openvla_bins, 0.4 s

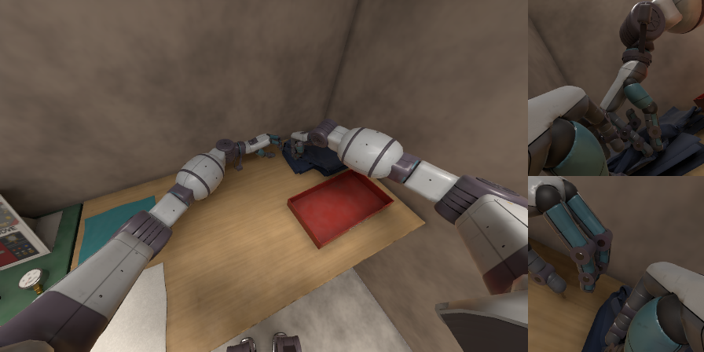R 156 -112 922, -9 62 78, -32 -76 56, 0, tips 20 39 152, 26 57 153, 9 56 79. L 59 -124 899, 66 22 72, -63 68 38, 30, tips 21 -33 154, 30 -83 155, 6 -83 154. Base. Camera 697, 0 -64 -77

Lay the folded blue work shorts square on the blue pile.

129 130 127 128 128 128 0 126 100 137 121 164 140 128 128 136 128 128 128 128 128 128 62 128 128 128 128 128 128 128 128 128 128 128 128
